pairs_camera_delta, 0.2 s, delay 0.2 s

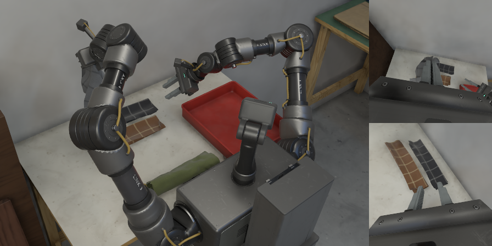R -61 -117 1660, -72 42 55, -22 -89 40, 35. L -284 -186 1371, -41 11 91, 82 -40 42, 3. Base. Camera 1212, 3 -72 -69

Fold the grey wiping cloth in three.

R: position x=+0 y=+0 z=+0 | L: position x=+33 y=-5 z=+4 rotation rx=-0.9 ry=+0.5 rz=-0.6 grip=+2 | base forward=+0 left=+0 turn_left=+0.0
